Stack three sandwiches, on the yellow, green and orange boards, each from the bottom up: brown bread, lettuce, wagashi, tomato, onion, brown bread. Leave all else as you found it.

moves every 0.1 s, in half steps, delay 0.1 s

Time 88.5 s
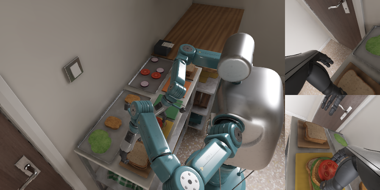C546 R512704395501600499403500475065t515507624i521587625m504587625e556651472 L484684347512598516557480580086t515504624i522403625m504403625e525642294

Ri500498500m500499500
Rt500499500i500502500m500502500
Rt500494500i500506500m500506500
Rt500493500i500507500m500506500
Rt500494500m500505500
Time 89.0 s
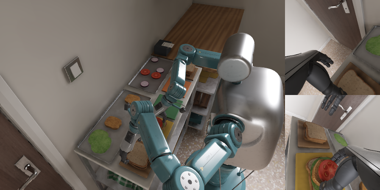C546 R512704395501600499403500475075t515502625i521592625m504592625e556651472 L484684346512598516557480580086t515504624i522403625m504403625e525642294

hold
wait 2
R500496500
R500490500
R501478511
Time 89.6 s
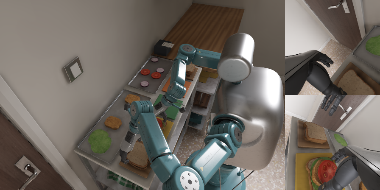C546 R512703395501600499403500475080t515499624i521594625m504594625e557650472 L484684347512598516557480580086t515504624i522403625m504403625e525642294

R501462530501502502500
R506462557500504500500
R511478586500504500500
R512496606500506500500
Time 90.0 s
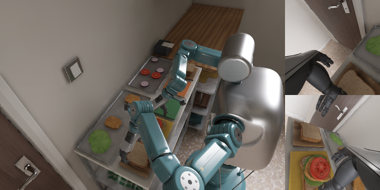C546 R513697406500600499403500477080t515499624i521594625m504594625e560647482 L484684346512598517557480579086t515504624i522403625m504403625e525642294

R512504612500508500500
R513506609502508499500
R513506609502508499500
R513506609501510497500
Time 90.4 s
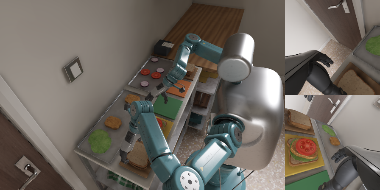C546 R515698429499600500402499483080t515499624i521594625m504594625e571648501 L484684346512598517557479579086t515504624i522403625m504403625e525642294

R511506610499510498500
R511504608500510500500
R511504608502510499500
R511504610502512499500
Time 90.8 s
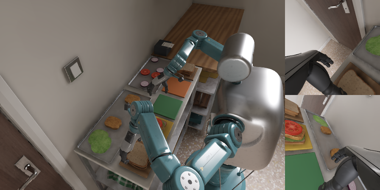C546 R518699449500600499401500489080t515499624i521594625m504594625e582650512 L484684347512598517557480579086t515504624i522403625m504403625e525642294

R511504610500512500500
R513504609500510500500
R512504607500510500500e572506534
R511506610502510499500e569506528
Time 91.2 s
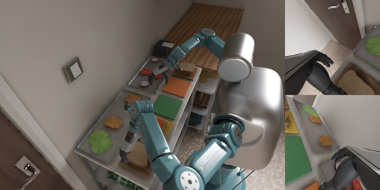C546 R521700475500600499400500498080t515499624i521594625m504594625e601653524 L484684347512598517557480579086t515504624i522403625m504403625e525642294

R511506610502510499500e562506521
R511506610500510500500
R511504610500510500500
R511504610500508500500
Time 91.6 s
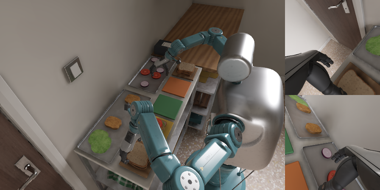C546 R523701498500600499400500505080t515499624i521594625m504594625e614655528 L484684347512598517557480579086t515504624i522403625m504403625e525642294

R511504610500508500500
R510510602500506500500
R509518587502506499500
R507518559
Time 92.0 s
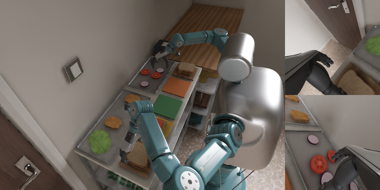C546 R525703519501600499400501509080t515499624i521594625m504594625e621658530 L484684347512598517557480579086t515504624i522403625m504403625e525642294

R502510528
hold
hold
hold
hold
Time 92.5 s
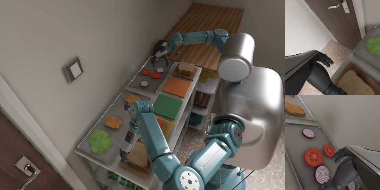C546 R526704523501600500400501510080t515499624i521594625m504594625e622658530 L484684346512598516557480580086t515504624i522403625m504403625e525642294

R502512499t500502500i500497500m500497500
R502526499t500505500i500495500m500495500
R502536499
R502536499m500499500
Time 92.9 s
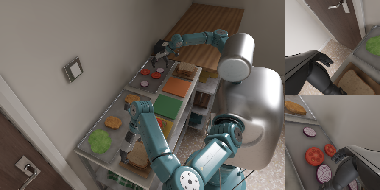C546 R526709523501600500400501510072t515503624i521590625m504590625e622660530 L484684347512598516557480580086t515504624i522403625m504403625e525642294

R502532499t500511500i500492500m500496500
R502524499t500501500i501500500m500499500e500500500
Ri500501500
Ri500504500
